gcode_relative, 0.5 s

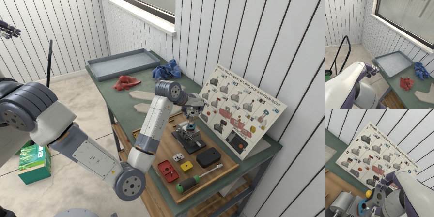R 432 -606 192, 12 -13 -98, 68 -71 17, 39, tips 15 20 124, 24 74 125, 6 74 125, -10 42 56, -22 42 51. L 518 273 437, 25 -72 -64, -91 -41 11, 96, tips 15 12 123, 21 -106 124, 4 -106 125, -13 -107 122, -28 -104 102. Camera -219 -630 739, 75 18 -63, 23 -97 0

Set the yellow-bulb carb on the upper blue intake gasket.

T1 G91 G1 X1.5 Y-0.2 Z-8.5 A1.3 B-0.4 C0.0 S24.4
